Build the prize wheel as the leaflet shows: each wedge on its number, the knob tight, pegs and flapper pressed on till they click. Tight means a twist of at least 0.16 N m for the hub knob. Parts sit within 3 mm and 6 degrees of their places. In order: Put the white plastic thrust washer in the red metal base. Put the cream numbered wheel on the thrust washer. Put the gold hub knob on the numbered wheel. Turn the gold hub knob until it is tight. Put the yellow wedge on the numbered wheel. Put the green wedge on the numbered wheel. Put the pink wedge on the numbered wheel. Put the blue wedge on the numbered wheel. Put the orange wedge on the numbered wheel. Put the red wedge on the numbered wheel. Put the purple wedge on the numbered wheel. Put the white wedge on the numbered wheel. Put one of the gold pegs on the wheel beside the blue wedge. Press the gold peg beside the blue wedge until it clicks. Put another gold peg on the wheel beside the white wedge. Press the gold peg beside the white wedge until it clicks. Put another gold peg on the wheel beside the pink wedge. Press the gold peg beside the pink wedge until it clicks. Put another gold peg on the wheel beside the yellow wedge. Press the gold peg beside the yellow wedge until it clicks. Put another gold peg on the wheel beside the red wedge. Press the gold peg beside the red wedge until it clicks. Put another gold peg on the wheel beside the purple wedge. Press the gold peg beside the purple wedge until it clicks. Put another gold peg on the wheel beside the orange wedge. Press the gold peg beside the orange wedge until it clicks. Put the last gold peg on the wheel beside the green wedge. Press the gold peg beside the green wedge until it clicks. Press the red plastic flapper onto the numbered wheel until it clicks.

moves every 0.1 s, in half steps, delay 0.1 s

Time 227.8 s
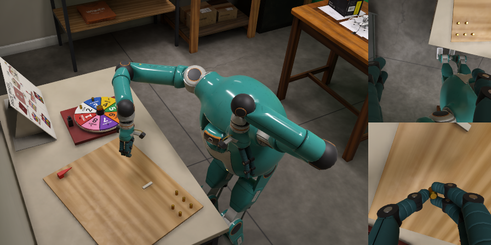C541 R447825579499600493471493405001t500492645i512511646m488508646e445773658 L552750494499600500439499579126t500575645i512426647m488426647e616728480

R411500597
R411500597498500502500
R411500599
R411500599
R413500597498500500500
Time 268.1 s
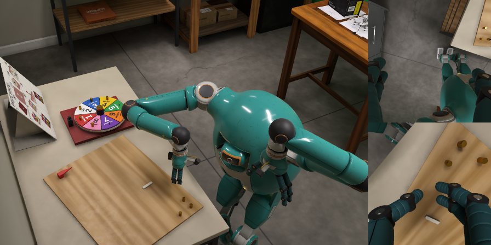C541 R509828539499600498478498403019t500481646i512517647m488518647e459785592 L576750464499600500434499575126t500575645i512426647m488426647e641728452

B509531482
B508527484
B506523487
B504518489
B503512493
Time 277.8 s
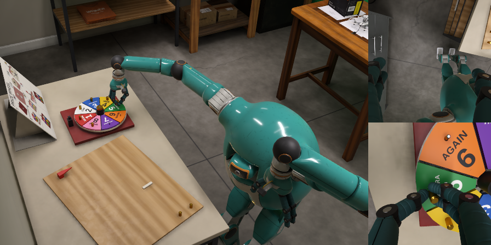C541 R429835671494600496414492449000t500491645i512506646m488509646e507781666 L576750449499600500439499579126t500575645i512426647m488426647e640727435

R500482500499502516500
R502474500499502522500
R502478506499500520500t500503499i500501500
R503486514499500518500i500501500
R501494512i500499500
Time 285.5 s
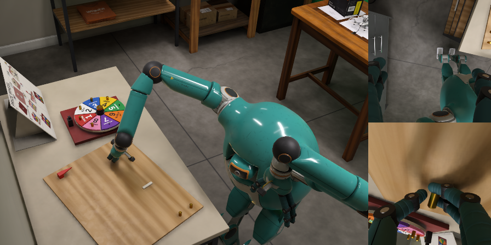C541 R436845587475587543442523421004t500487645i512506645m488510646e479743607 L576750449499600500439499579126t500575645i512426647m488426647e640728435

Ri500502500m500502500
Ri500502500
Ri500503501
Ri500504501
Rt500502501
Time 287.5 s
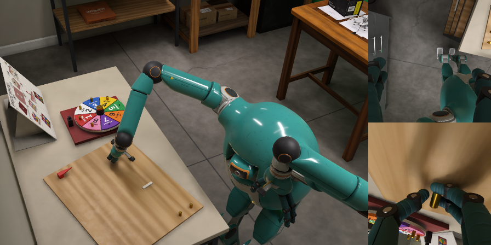C541 R436845586475587542442522421003t500491645i512509645m488513647e479743608 L576750449499600500439499579126t500575645i512426647m488426647e640728435

R491502490492500504500
R491502488492500506500
R491502488492500506500
R491502488490500507500
R491502490490500507500
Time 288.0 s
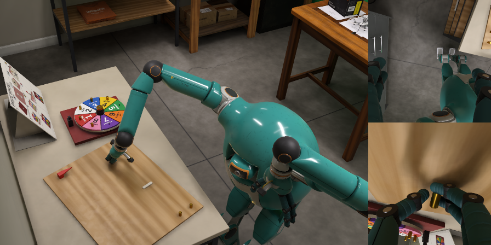C541 R434845584471588537441514420003t500491645i512509645m488513647e480743608 L576750449499600500439499579126t500575645i512426647m488426647e640728435

R491502490492500504500
R491502488492500504500
R491502488490500507500
R491502490490500507500
R491502490492500504500
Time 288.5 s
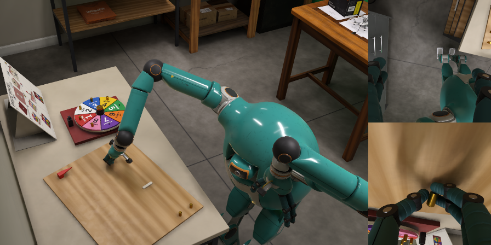C541 R431845580466589529441503419004t500491645i512510645m488513647e480743611 L576750449499600500439499579126t500575645i512426647m488426647e640728435

R491502490492500504500
R494502492492500504500
R496502494
R496502496498500502500
hold
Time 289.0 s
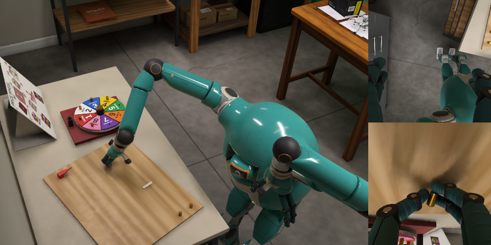C541 R430845578463590524441497419004t500491645i512510646m488513647e480743612 L576750449499600500439499579126t500575645i512426647m488426647e640728435

Ri500504501
hold
hold
hold
Ri500504501
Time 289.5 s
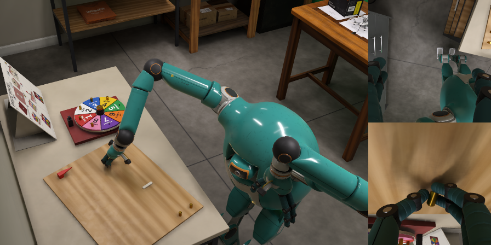C541 R430845578462590523441496419004t500491645i512511645m488513647e480743612 L576750449499600500439499579126t500575645i512426647m488426647e640728435

R500498500
hold
R498498500i500502501
Ri500500501
Ri500499500
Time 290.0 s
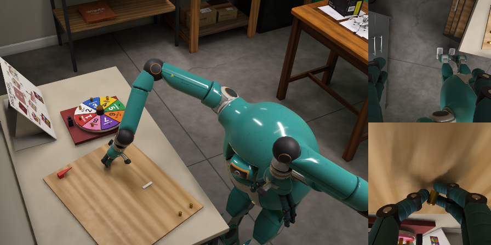C541 R429845578462590524441496419006t500491645i512514647m488513647e480743612 L576750449499600500439499579126t500575645i512426647m488426647e640728435

hold
Ri500502500
Ri500502500
hold
Ri500502500
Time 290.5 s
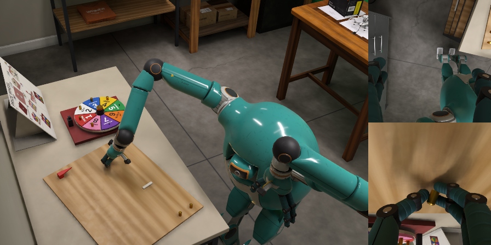C541 R429845578462590524441496419006t500491645i512515647m488513647e480743612 L576750449499600500439499579126t500575645i512426647m488426647e640728435

hold
hold
Ri500502500
hold
hold
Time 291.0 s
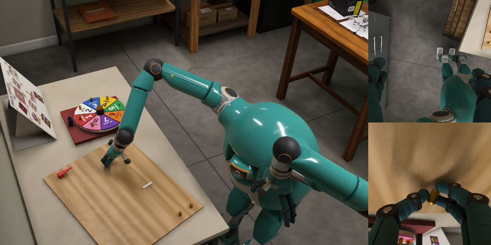C541 R429845578462590524441496419008t500491645i512517647m488513647e480743612 L576750449499600500439499579126t500575645i512426647m488426647e640728435

Ri500502500
hold
hold
Ri500502500
hold
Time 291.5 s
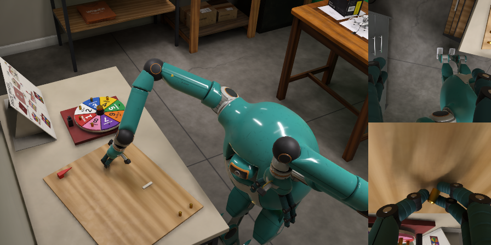C541 R429845578462590524441496419009t500491645i512519647m488513647e480743612 L576750449499600500439499579126t500575645i512426647m488426647e640728435

Ri500502500
Ri500503500
hold
Ri500503500
Ri500503500
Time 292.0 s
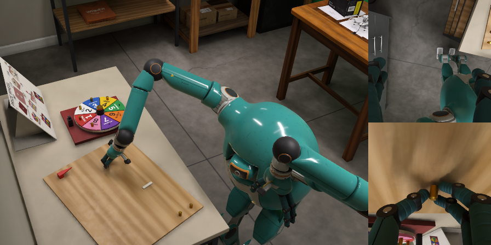C541 R429845578462590524441496419010t500491645i512523647m488513647e480743612 L576750449499600500439499579126t500575645i512426647m488426647e640728435

Ri500503500
Ri500503500
Ri500503500
Ri500503500
Ri500503500
Ri500503500
Ri500503500
Ri500503500
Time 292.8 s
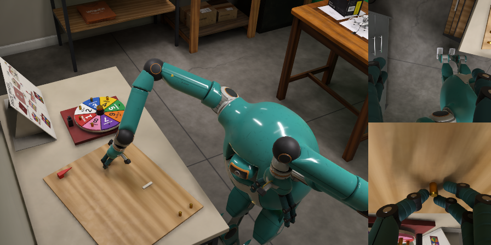C541 R429845578462590524441496419014t500491645i512530647m488513647e480743612 L576750449499600500439499579126t500575645i512426647m488426647e640728435

Rt500489500i500489500m500506500
hold
hold
hold
hold
hold
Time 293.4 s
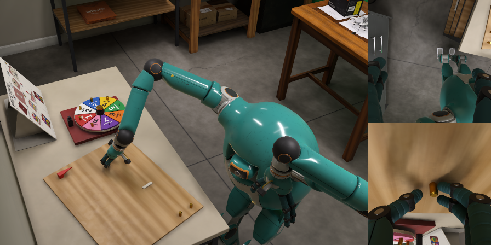C541 R429845578462590524441496419022t500480645i512519647m488519647e480743612 L576750449499600500439499579126t500575645i512426647m488426647e640728435

R500496500t500502499i500498499m500498499
R500490500498500500500t500504499i500497499m500497499
R500484500494500492500t500501500i500498500m500499500
R500480500489500483500t500502500i500497500m500498500
R496478500480502469500t500502500m500498500
R494478500472502460500t500500501i500501500m500500501
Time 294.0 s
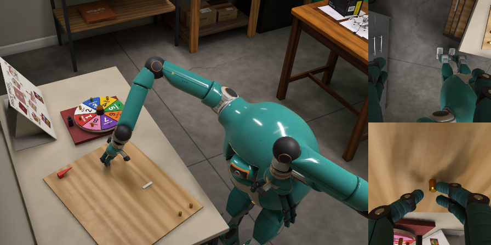C541 R429842578468593520441496420018t500482645i512517647m488517646e481742616 L576750449499600500439499579126t500575645i512426647m488426647e640728435

R494482502470500460500i500501500
R494488500474500465500m500501500
R498494498485500479500t500499500
hold
hold
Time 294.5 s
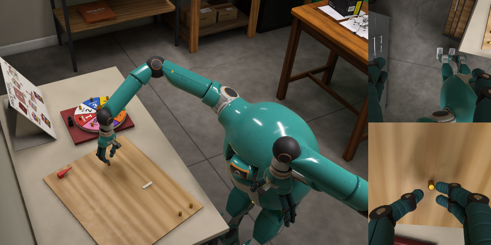C541 R429838577498600498439497421018t500482646i512517647m488517646e481747622 L576750449499600500439499579126t500575645i512426647m488426647e640728435

hold
R498506500
R498514500498498498500
R498524500
R498532500
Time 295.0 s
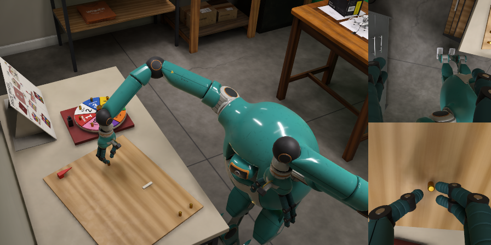C541 R429839577498600497440497420018t500482646i512517647m488517646e481747622 L576750449499600500439499579126t500575645i512426647m488426647e640728435

R500528498
R500518500
R500508500
hold
hold
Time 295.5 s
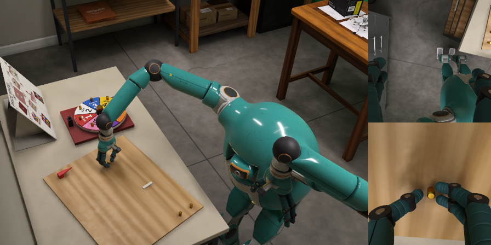C541 R428845577499600497440497420018t500482646i512517647m488517646e479749619 L576750449499600500439499579126t500575645i512426647m488426647e640728435

hold
Rt500505500i500495500m500496500
hold
Rt500505500i500495500m500496500
Rt500505500i500495500m500496500
Rt500505500i500495500m500496500
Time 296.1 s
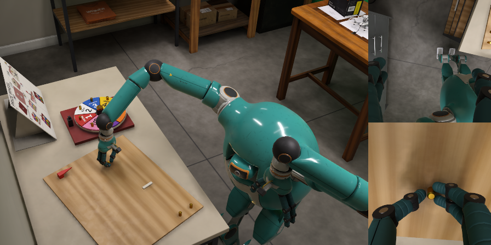C541 R428845577499600497440497420009t500487646i512512647m488513646e479749619 L576750449499600500439499579126t500575645i512426647m488426647e640728435

Rt500505500i500495500m500496500
Rt500501500i500495500m500495500
Ri500495500m500495500
Rm500494500
Rt500503499i500498499m500499499
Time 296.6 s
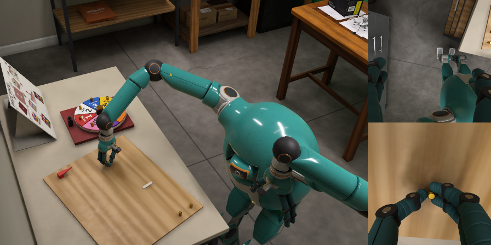C541 R428845577499600497440497420003t500488646i512507648m488509647e479749619 L576750449499600500439499579126t500575645i512426647m488426647e640728435

Rt500507497i500496497m500497498
hold
Rt500507497m500496498
Rt500506498i500496499
hold
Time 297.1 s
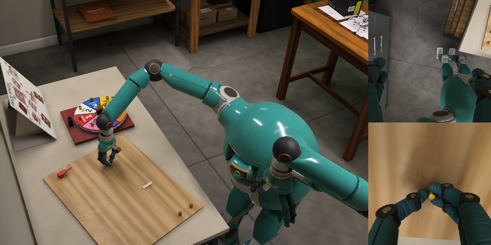C541 R428845577499600497440497420001t500490646i512506646m488509647e479749619 L576750449499600500439499579126t500575645i512426647m488426647e640728435

hold
R500486500
R500470502500506500500
R499442512500524500500
R498422530498546500500
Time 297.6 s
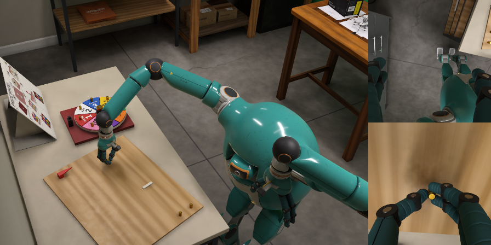C541 R428838578498600497434497425001t500490646i512506647m488509647e481747622 L576750449499600500439499579126t500575645i512426647m488426647e640728435

R494422564498574500500
R492438601500594498500
R491462623500602498500
R491484631500606498500
R491496633502606498500
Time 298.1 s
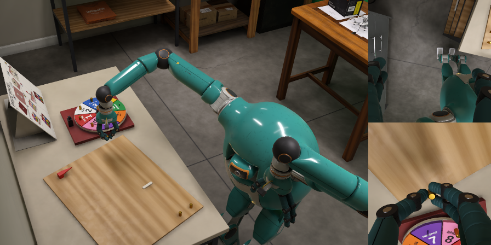C541 R426824604497600497400497499001t500490646i512506647m488509647e490749643 L576750449499600500439499579126t500575645i512426647m488426647e640728435

R489498631502604496500
R491500619502604496500e524526539
R494502601502598498500e515514523
R494506566502576498500
R496510536502552498500
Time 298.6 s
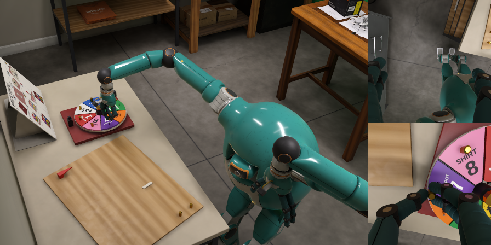C541 R424825633500600499436501577001t500490646i512506647m488509647e495755653 L576750449499600500439499579126t500575645i512426647m488426647e640728435

R497506514502528500500
hold
hold
hold
R498504496
R494510492500498502500
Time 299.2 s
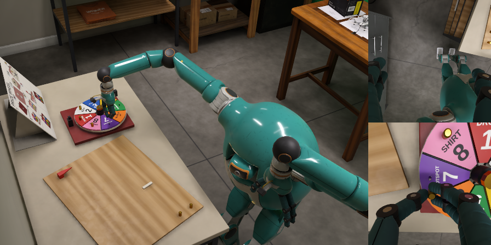C541 R424826635500600500446500584001t500490646i512506647m488509647e495755652 L576750449499600500439499579126t500575645i512426647m488426647e640728435

R491514490
R494516492
R496516496
R498518498
R498518498
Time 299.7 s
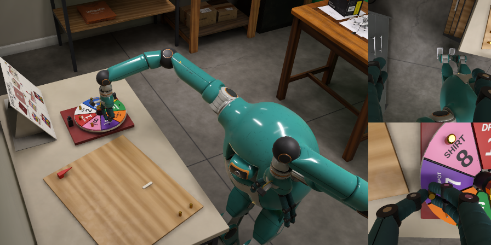C541 R422829633499600500445500584001t500490646i512506647m488509647e493753650 L576750449499600500439499579126t500575645i512426647m488426647e640728435

R500516500
R500508500
hold
hold
hold
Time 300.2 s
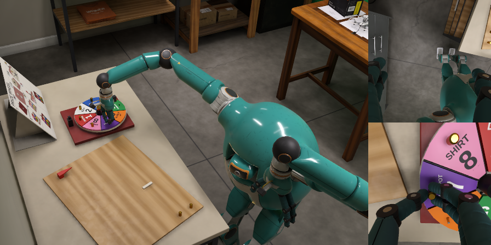C541 R422833633499600500445500584000t500490646i512506647m488509647e493753649 L576750449499600500439499579126t500575645i512426647m488426647e640728435

R500506500
R500510500
R500512500
R500514502
hold
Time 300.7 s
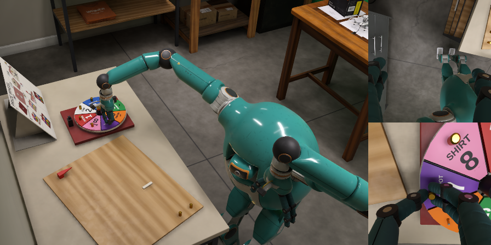C541 R422834632499600500445500584000t500490646i512506647m488509646e492753648 L576750449499600500439499579126t500575645i512426647m488426647e640728435

hold
R500504502
hold
R500500500
hold
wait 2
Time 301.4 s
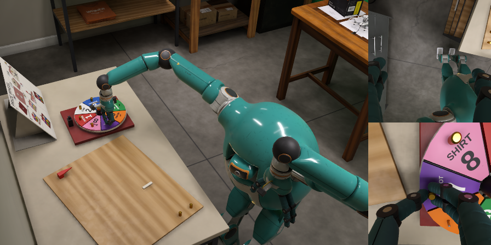C541 R422835633499600500445500584000t500490646i512506647m488509646e492753648 L576750449499600500439499579126t500575645i512426647m488426647e640728435

R500500500
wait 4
Rt500504498i500498499m500498499
R500502502t500498499i500504500m500502500
R500504502t500493500i500510500m500507500
Rt500492500i500511500m500507500
Rt500493500i500511500m500508500
Ri500506500m500504500
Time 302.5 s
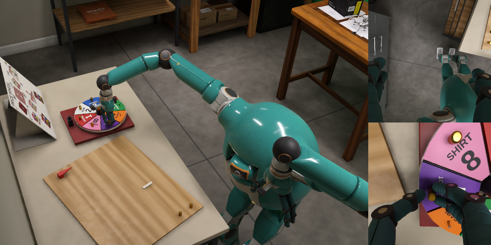C541 R422835633499600500445500584016t500483645i512516646m488516646e492753648 L576750449499600500439499579126t500575645i512426647m488426647e640728435

Rt500499500i500502500
hold
Ri500499500
R500498500
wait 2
R500498500
R500492500
